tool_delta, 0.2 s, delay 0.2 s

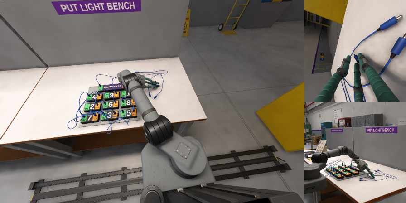R 35 693 662, 83 51 23, -2 44 -90, 28. Base. Head -8 55. Camera 708, 0 82 57, 100 0 0

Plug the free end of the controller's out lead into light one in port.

R499501503500500500478 B500500500 E499500
